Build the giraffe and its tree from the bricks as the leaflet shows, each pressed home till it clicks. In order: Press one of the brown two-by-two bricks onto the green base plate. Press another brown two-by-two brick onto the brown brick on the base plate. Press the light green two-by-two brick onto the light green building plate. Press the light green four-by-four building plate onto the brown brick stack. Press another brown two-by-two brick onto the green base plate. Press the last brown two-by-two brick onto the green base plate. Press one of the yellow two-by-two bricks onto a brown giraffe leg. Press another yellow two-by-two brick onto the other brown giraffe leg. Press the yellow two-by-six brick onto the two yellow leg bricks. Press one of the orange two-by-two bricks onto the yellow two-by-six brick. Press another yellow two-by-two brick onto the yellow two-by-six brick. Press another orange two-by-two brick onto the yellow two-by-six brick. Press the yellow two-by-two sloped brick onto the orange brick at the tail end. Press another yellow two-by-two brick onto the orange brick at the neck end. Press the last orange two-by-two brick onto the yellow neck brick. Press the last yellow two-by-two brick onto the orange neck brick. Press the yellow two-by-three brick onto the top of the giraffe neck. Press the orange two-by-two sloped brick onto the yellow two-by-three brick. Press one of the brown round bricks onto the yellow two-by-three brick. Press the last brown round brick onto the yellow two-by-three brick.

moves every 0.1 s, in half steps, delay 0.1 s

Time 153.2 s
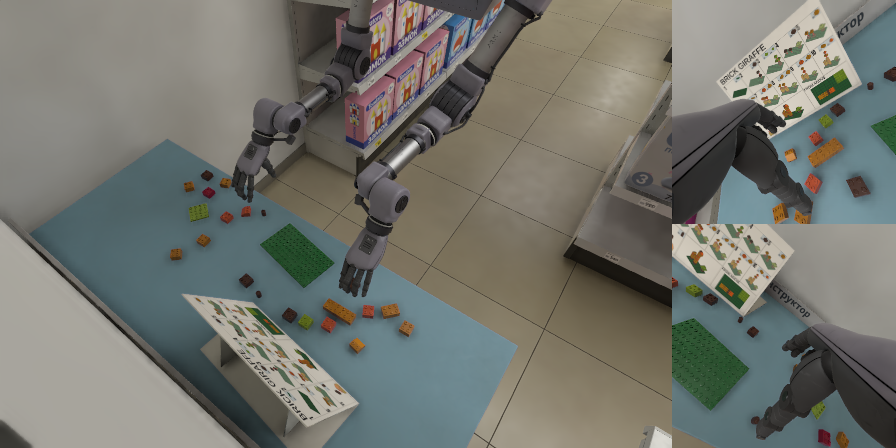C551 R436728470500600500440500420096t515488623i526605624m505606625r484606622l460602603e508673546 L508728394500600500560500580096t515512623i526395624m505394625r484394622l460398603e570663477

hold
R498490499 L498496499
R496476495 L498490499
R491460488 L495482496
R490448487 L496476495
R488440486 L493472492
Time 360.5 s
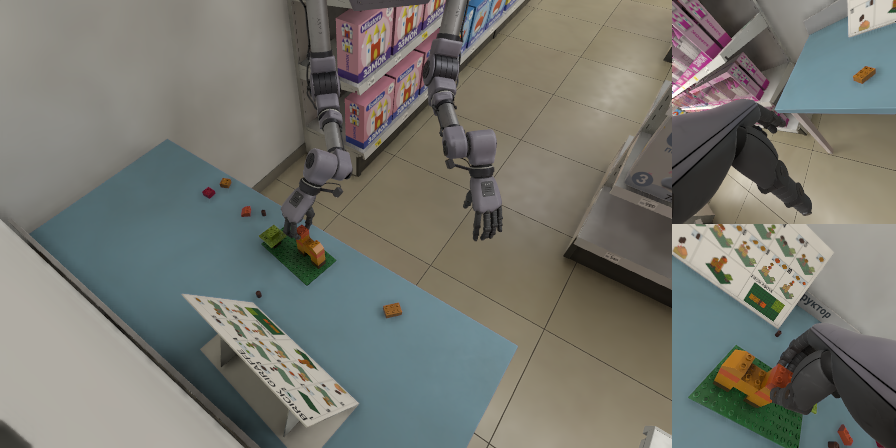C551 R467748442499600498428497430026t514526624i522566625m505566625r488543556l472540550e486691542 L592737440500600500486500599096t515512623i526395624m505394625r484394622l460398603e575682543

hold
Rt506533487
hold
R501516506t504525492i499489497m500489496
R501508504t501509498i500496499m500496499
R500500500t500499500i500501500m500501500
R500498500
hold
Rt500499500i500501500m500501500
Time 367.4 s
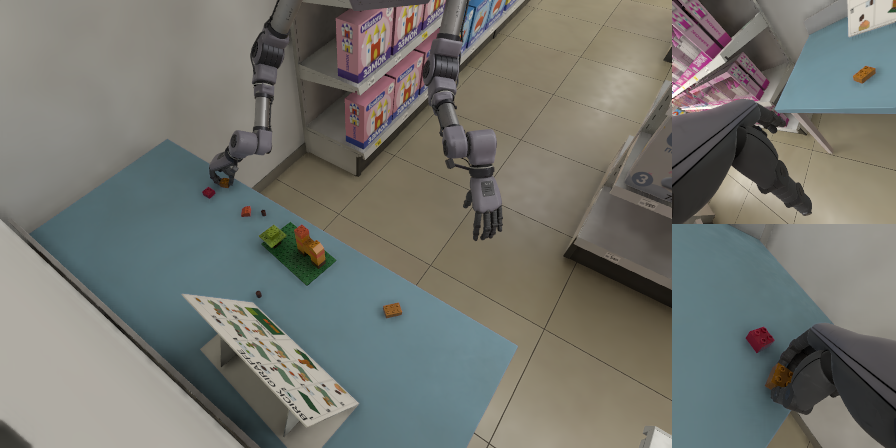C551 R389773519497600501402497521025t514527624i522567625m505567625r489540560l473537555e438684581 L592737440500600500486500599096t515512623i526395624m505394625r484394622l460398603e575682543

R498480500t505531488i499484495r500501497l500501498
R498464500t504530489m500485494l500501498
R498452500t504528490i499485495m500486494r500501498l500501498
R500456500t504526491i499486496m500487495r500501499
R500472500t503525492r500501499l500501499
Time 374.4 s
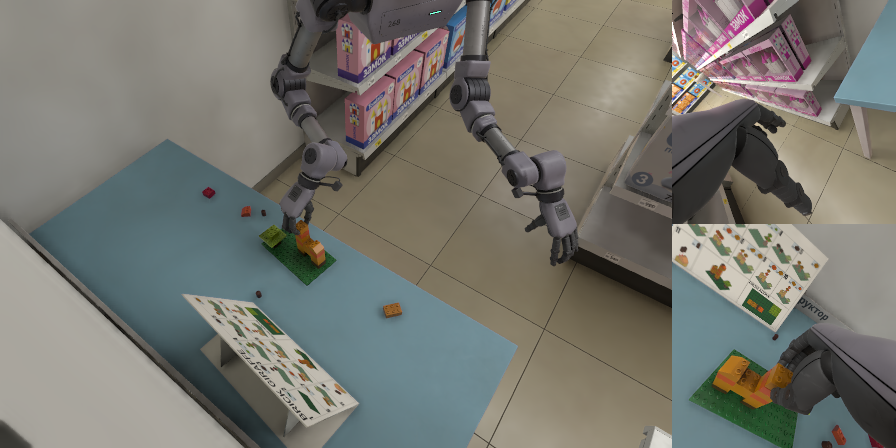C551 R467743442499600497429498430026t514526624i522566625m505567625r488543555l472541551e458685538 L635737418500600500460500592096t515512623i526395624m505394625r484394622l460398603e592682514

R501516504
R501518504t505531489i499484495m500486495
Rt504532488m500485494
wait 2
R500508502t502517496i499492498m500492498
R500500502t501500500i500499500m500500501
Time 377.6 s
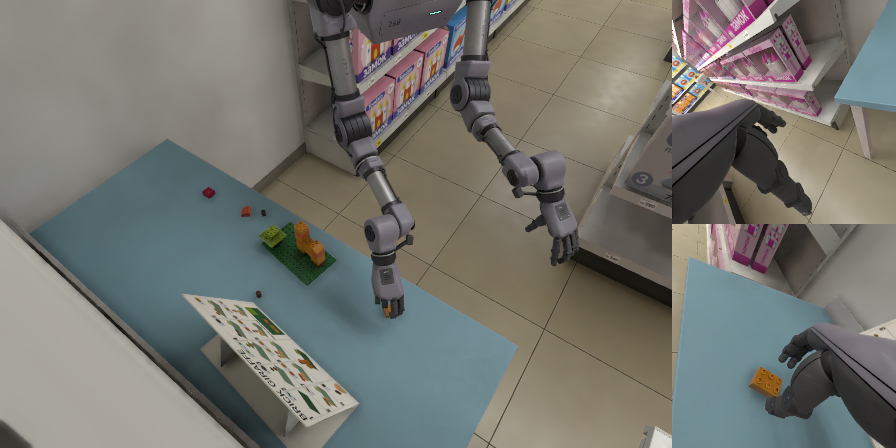C551 R533764389500600498521498402053t515513625i524580625m505581625r489540566l473537559e508690488 L635737418500600500460500592096t515512623i526395624m505394625r484394622l460398603e592682514

hold
hold
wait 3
R498500502
hold
R498502500
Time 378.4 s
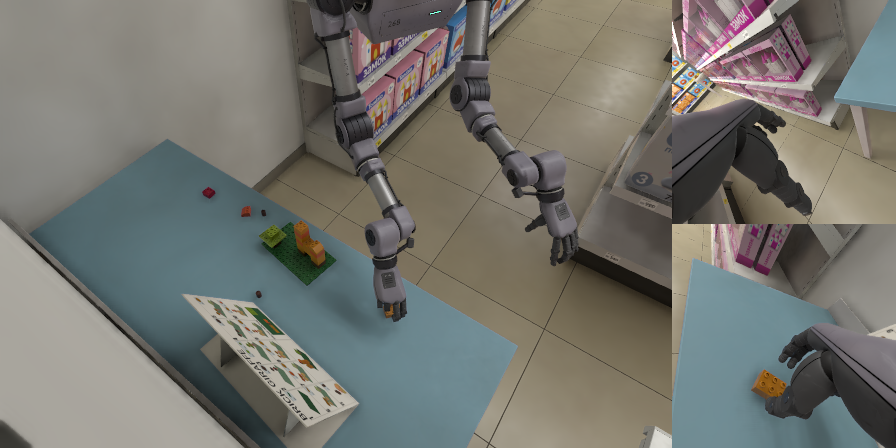C551 R533765389501600498521498402053t515513625i524580625m505581625r489540566l473537559e508690487 L635737418500600500460500592096t515512623i526395624m505394625r484394622l460398603e592682514

hold
R500500500
hold
hold
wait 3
R506512501t500503499i500496500m500497500
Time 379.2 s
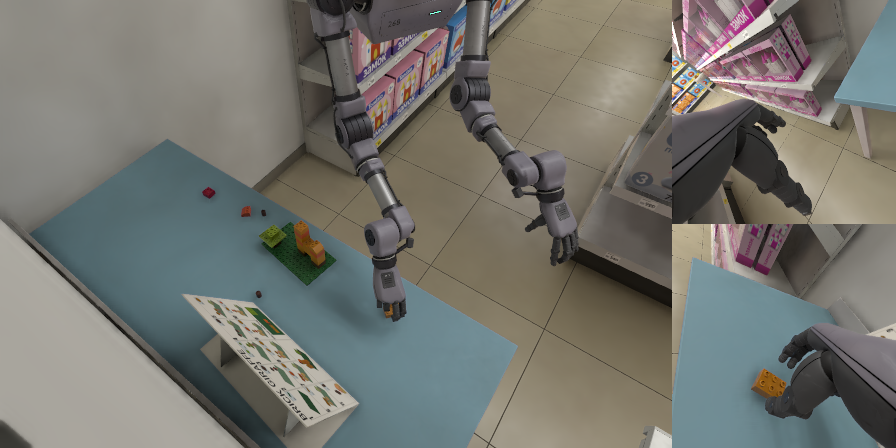C551 R533765389501600498521498402053t515513625i524580625m505581625r489540566l473537559e508690487 L635737418500600500460500592096t515512623i526395624m505394625r484394622l460398603e592682514

R512526502t500507499i499493500m500493500
R512538502t500510500i499490500m500490500
R506542501t500511500i499489500m500489500
R500528500t500510500i499490500m500489500
R498510500498498502500t500508500i500496500m500495500
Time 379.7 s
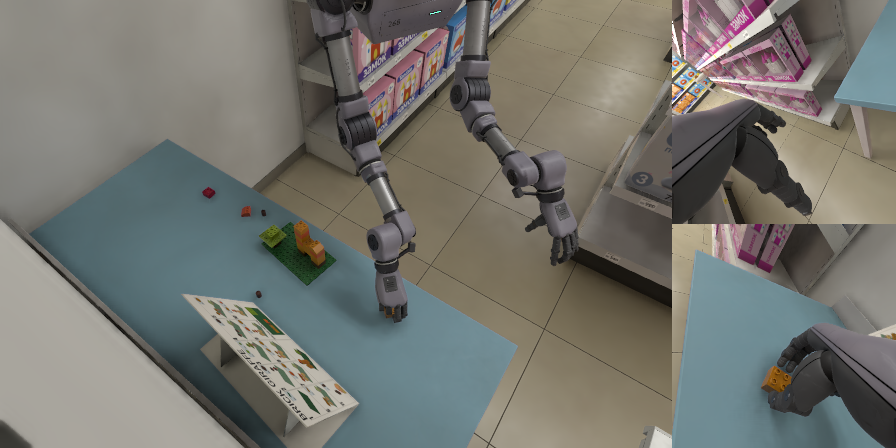C551 R535773389501600498521498402031t515524624i522569625m505569625r489540566l473537559e511688483 L635737418500600500460500592096t515512623i526395624m505394625r484394622l460398603e592682514

Rt501506499i500498499m500498499
R500502502500500500500t502523493i499491497m500492496r500500498l500500498
Rt504537484i499482494m500483492r500500497
R500502500t505540481i498479493m500481491l500500497
Rt505541481i498477492m500478491r500500497
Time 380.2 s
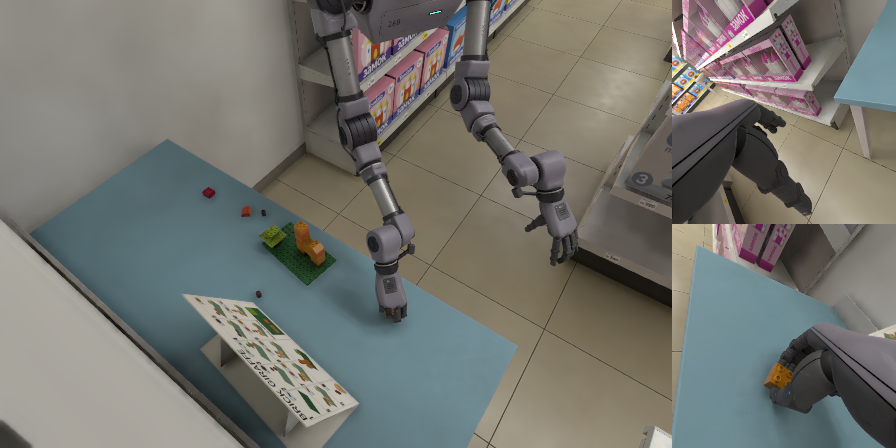C551 R535773389501600497521497402025t515527624i522567625m505567625r489540563l473537557e511688483 L635737418500600500460500592096t515512623i526395624m505394625r484394622l460398603e592682514

Rt505540481r500500497l500500498
Rm500479491l500500498
Rt505537484i498480493m500481492r500500497l500500498
Rt504534486i499482494m500483493l500501498
Rt504531488i499483495m500484494r500501497l500501498
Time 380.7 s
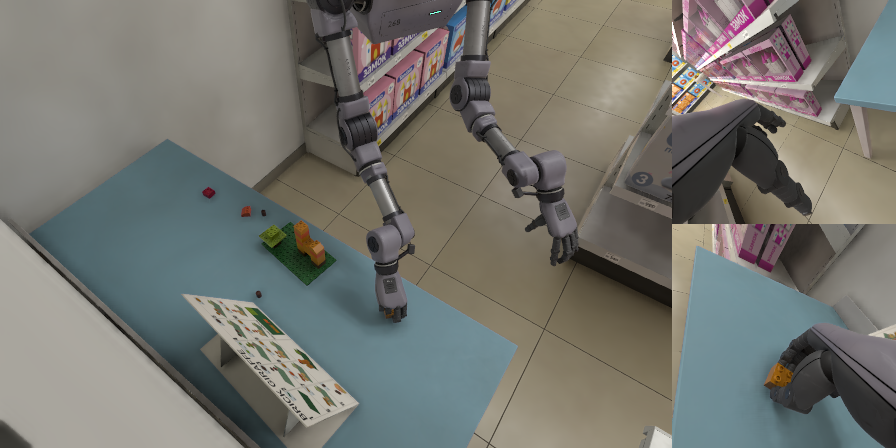C551 R535773389501600497521497402025t515527624i522567625m505567625r489540559l473538554e511688483 L635737418500600500460500592096t515512623i526395624m505394625r484394622l460398603e592682514

Rt504529489i499484495m500485494l500501498
Rl500501498
R500498500t503527491i499485496m500486495r500501499
R500482500t503526491i499486496m500487495l500501499
R498462502r500501499l500501499
R491452507500504500500t503525492r500501499
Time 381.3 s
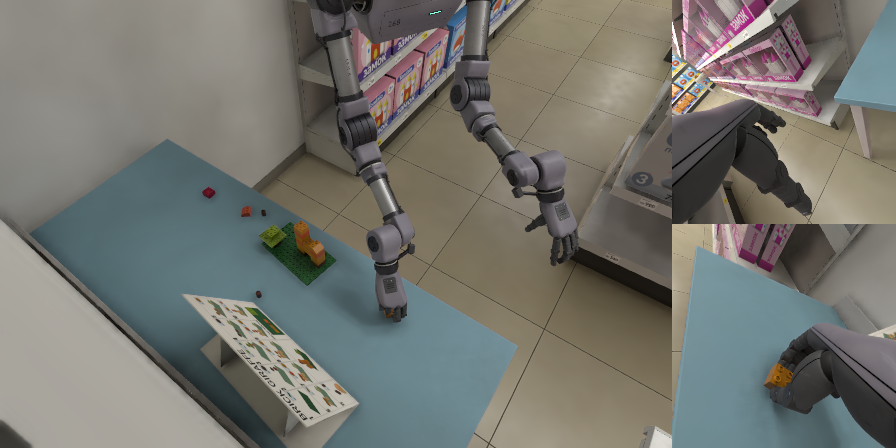C551 R535771389501600497521497402026t515526624i522567625m505567625r488542556l472539551e510689485 L635737418500600500460500592096t515512623i526395624m505394625r484394622l460398603e592682514

R479452517500510500500
R457456534500518500500t503527491
R437458550500526500500
R418456563502534500500
R407450570500540500500t503529490i499485495m500486494
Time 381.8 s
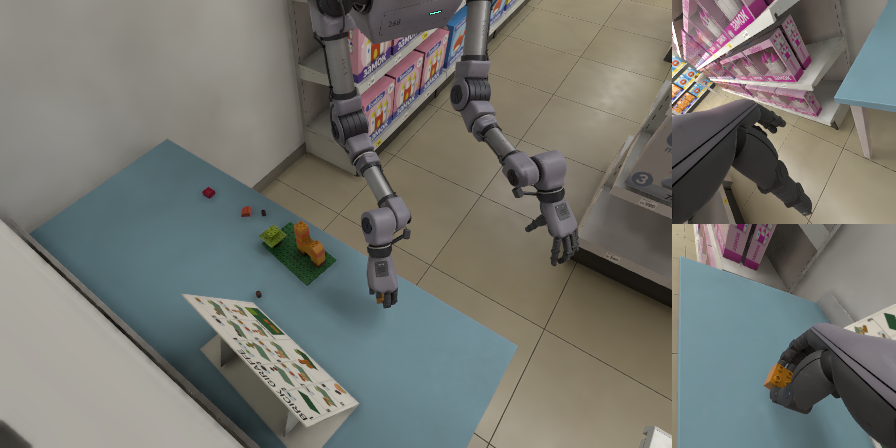C551 R525759397500600497507497400026t515526624i522567625m505567625r488543556l472540551e501695502 L635737418500600500460500592096t515512623i526395624m505394625r484394622l460398603e592682514

R403446573500542502500
R402448577500542502500
R403446575502542500500t504530489i499485495m500485494
R403448575502542500500
R401446575502542500500
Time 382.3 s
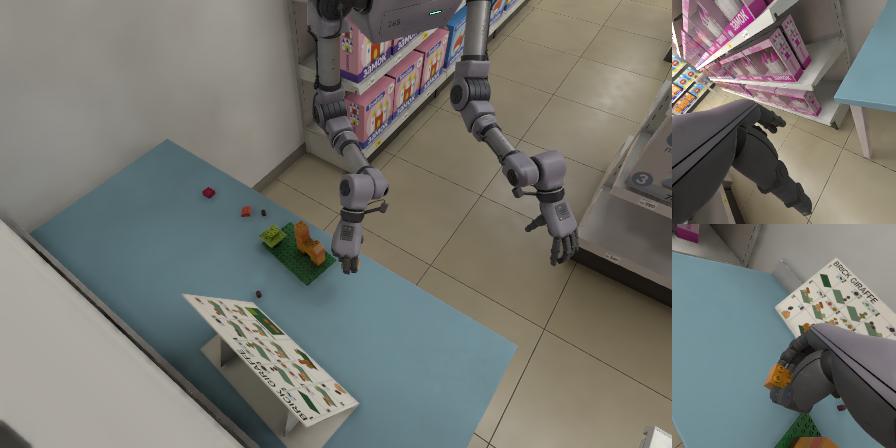C551 R500745416500600497470497405026t515526624i522566625m505567625r488543556l472540551e484695522 L635737418500600500460500592096t515512623i526395624m505394625r484394622l460398603e592682514

R403448575500540502500
R403446573500542502500
R405450570502540502500
R417456561502536500500
R432468551502528500500
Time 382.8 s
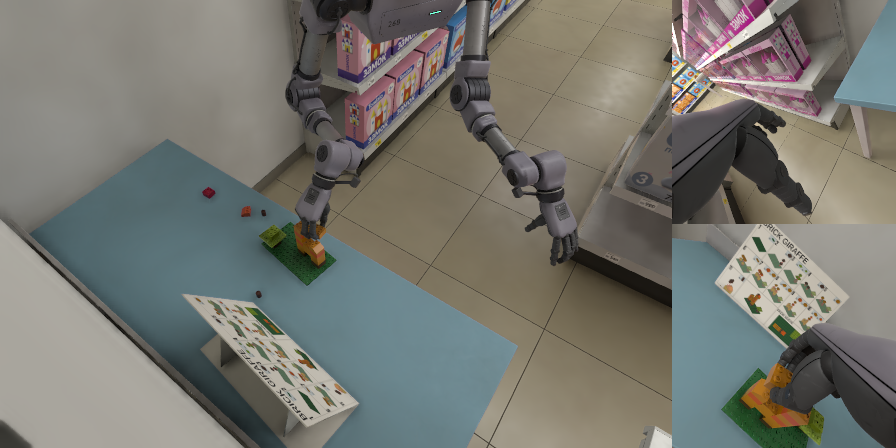C551 R476731435498600498439497421026t515526624i522566625m505567625r488543556l472540551e461688534 L635737418500600500460500592096t515512623i526395624m505394625r484394622l460398603e592682514

R452490538502522502500
R469512522500514502500
R486532510
R493540505
R500530502502500500500
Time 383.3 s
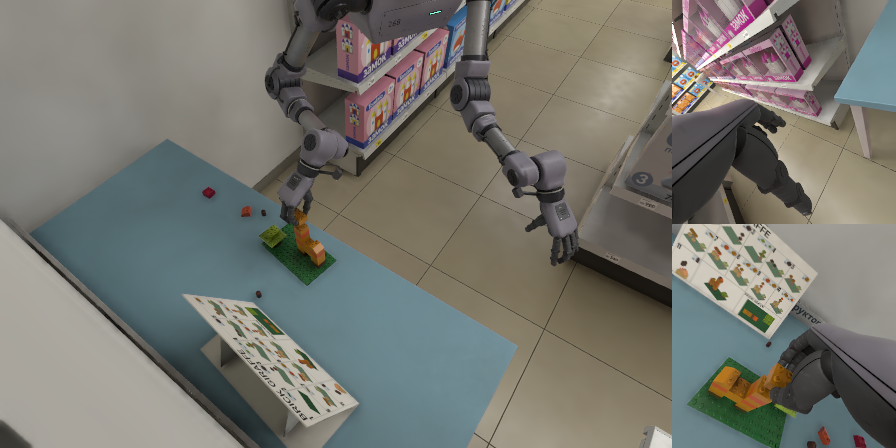C551 R467733442498600498429497430026t515526624i522566625m505567625r488543556l472540551e455684538 L635737418500600500460500592096t515512623i526395624m505394625r484394622l460398603e592682514

hold
R500500498500500500500
hold
hold
hold
hold
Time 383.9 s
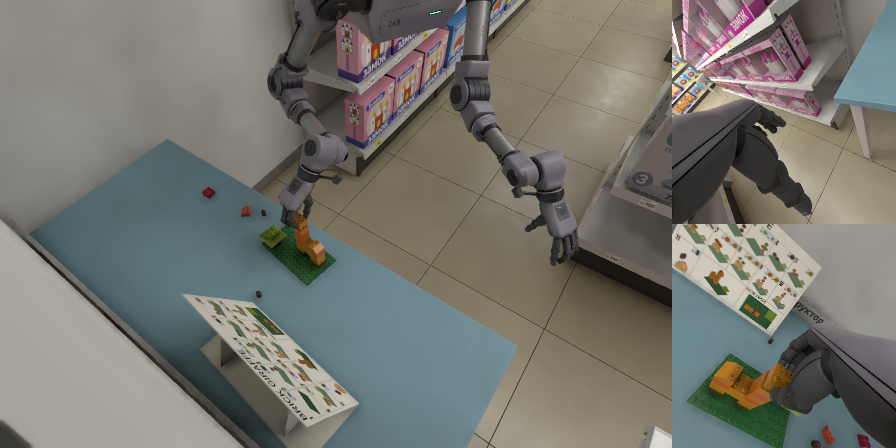C551 R467735442498600498429497430026t515526624i522566625m505567625r488543556l472540551e456684538 L635737418500600500460500592096t515512623i526395624m505394625r484394622l460398603e592682514

hold
R500504500
R500506500
R500508500
R500508500
R500508500
R500508500
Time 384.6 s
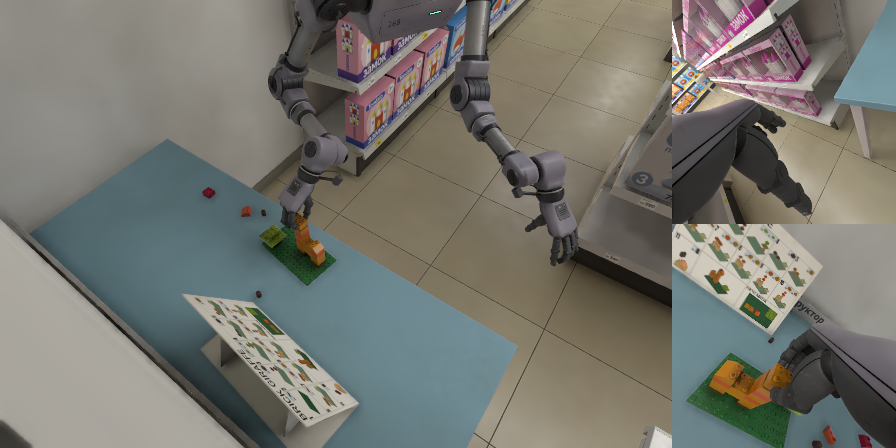C551 R467737442498600498429497430026t515526624i522566625m505567625r488543556l472540551e456684538 L635737418500600500460500592096t515512623i526395624m505394625r484394622l460398603e592682514

R500508502
R500508502
R500508502
Rt504531488i499484495
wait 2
R502512502t504532488m500485494
R501516504
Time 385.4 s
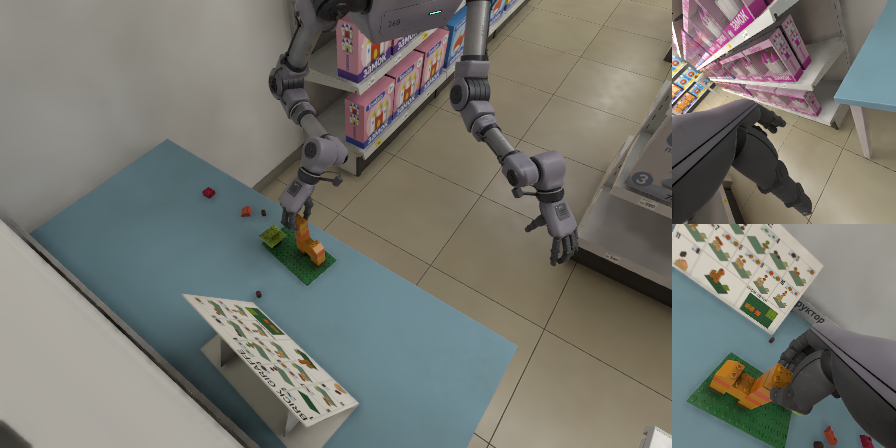C551 R467737442498600498429497430026t515526624i522566625m505566625r488543556l472540551e457684538 L635737418500600500460500592096t515512623i526395624m505394625r484394622l460398603e592682514

R501520504
R501520504
hold
hold
R500508502t503525492i499487497m500488496
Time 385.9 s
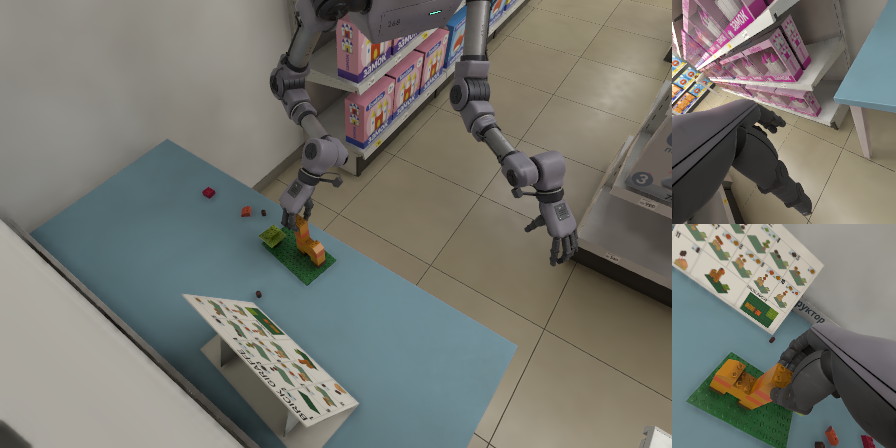C551 R467738442498600498429497430026t514526624i522566625m505566625r488543556l472540551e457685538 L635737418500600500460500592096t515512623i526395624m505394625r484394622l460398603e592682514

R500500502t501509498i500496499m500496499
R500498500t500499500i500501500m500500499
Rm500500499
Rt500499500m500500499
R500496500i500501500m500501500
R500480500t500498500i500503500m500503500
